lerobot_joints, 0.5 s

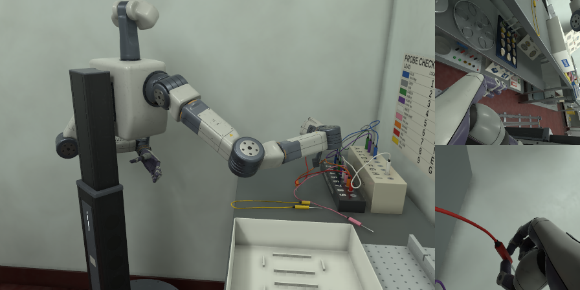R joints 12 59 3 74 -44 69 31, 580 -462 175, 91 27 -32, -21 95 21, 2, tips 18 34 107, 18 57 108, 7 45 62, -10 43 56, -22 42 51. L joints -35 16 -11 125 79 -93 18, 98 27 14, -83 -56 -4, -51 73 46, 96, tips 15 12 123, 21 -106 124, 4 -106 125, -13 -107 122, -28 -104 102. Torso joints 770. Base. Camera -656 -1246 591, 64 70 -31, 74 -67 1
{"right_j1.pos": 12.3, "right_j2.pos": 59.1, "right_j3.pos": 3.0, "right_j4.pos": 74.2, "right_j5.pos": -43.9, "right_j6.pos": 69.2, "right_j7.pos": 30.9, "right_grip.pos": 2, "right_thumb_x.pos": 18.0, "right_thumb_y.pos": 33.9, "right_thumb_z.pos": 107.1, "right_index_x.pos": 18.5, "right_index_y.pos": 57.0, "right_index_z.pos": 108.2, "right_middle_x.pos": 6.7, "right_middle_y.pos": 45.3, "right_middle_z.pos": 62.4, "right_ring_x.pos": -10.1, "right_ring_y.pos": 42.9, "right_ring_z.pos": 55.9, "right_little_x.pos": -21.9, "right_little_y.pos": 41.6, "right_little_z.pos": 51.1, "left_j1.pos": -34.6, "left_j2.pos": 16.2, "left_j3.pos": -11.4, "left_j4.pos": 124.9, "left_j5.pos": 78.7, "left_j6.pos": -92.7, "left_j7.pos": 17.7, "left_grip.pos": 100, "left_thumb_x.pos": 15.0, "left_thumb_y.pos": 12.0, "left_thumb_z.pos": 123.1, "left_index_x.pos": 21.1, "left_index_y.pos": -105.6, "left_index_z.pos": 124.2, "left_middle_x.pos": 4.0, "left_middle_y.pos": -106.2, "left_middle_z.pos": 125.3, "left_ring_x.pos": -12.6, "left_ring_y.pos": -106.9, "left_ring_z.pos": 121.5, "left_little_x.pos": -28.2, "left_little_y.pos": -104.4, "left_little_z.pos": 102.2, "t1.pos": 769.6, "forward.pos": 0.0, "left.pos": 0.0, "turn_left.pos": 0.0}

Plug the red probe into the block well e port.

{"right_j1.pos": 1.0, "right_j2.pos": 43.7, "right_j3.pos": 21.9, "right_j4.pos": 81.5, "right_j5.pos": -32.6, "right_j6.pos": 50.9, "right_j7.pos": 29.1, "right_grip.pos": 0, "right_thumb_x.pos": 20.2, "right_thumb_y.pos": 54.5, "right_thumb_z.pos": 93.8, "right_index_x.pos": 22.6, "right_index_y.pos": 38.5, "right_index_z.pos": 94.8, "right_middle_x.pos": 6.7, "right_middle_y.pos": 45.0, "right_middle_z.pos": 62.3, "right_ring_x.pos": -10.3, "right_ring_y.pos": 43.2, "right_ring_z.pos": 55.8, "right_little_x.pos": -21.4, "right_little_y.pos": 41.5, "right_little_z.pos": 51.0, "left_j1.pos": -34.6, "left_j2.pos": 16.2, "left_j3.pos": -11.4, "left_j4.pos": 124.9, "left_j5.pos": 78.7, "left_j6.pos": -92.8, "left_j7.pos": 17.8, "left_grip.pos": 100, "left_thumb_x.pos": 15.0, "left_thumb_y.pos": 12.0, "left_thumb_z.pos": 123.1, "left_index_x.pos": 21.1, "left_index_y.pos": -105.6, "left_index_z.pos": 124.2, "left_middle_x.pos": 4.0, "left_middle_y.pos": -106.2, "left_middle_z.pos": 125.3, "left_ring_x.pos": -12.6, "left_ring_y.pos": -106.9, "left_ring_z.pos": 121.5, "left_little_x.pos": -28.2, "left_little_y.pos": -104.3, "left_little_z.pos": 102.2, "t1.pos": 769.4, "forward.pos": 0.0, "left.pos": 0.0, "turn_left.pos": 0.0}
